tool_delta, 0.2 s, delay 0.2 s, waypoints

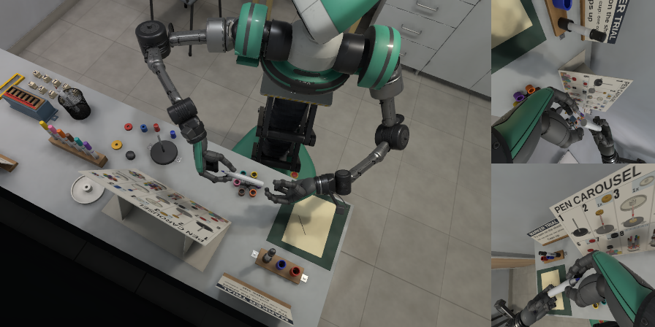R 11 807 362, 89 40 -20, -43 66 -62, 11, tips 15 33 124, 24 59 125, 6 59 125, -10 43 56, -22 42 51. L 145 863 342, -91 -39 13, 41 -86 30, 32, tips 15 -23 124, 24 -70 126, 7 -70 125, -10 -40 66, -21 -39 59. Base. Camera 1072, 6 90 44, 100 -7 0

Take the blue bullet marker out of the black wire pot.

R500500499500500500489t501506498i499497499m500497499r500500500l501500500 L501501504500500500499t500499500m500500501r500500499l500500500 B500501500
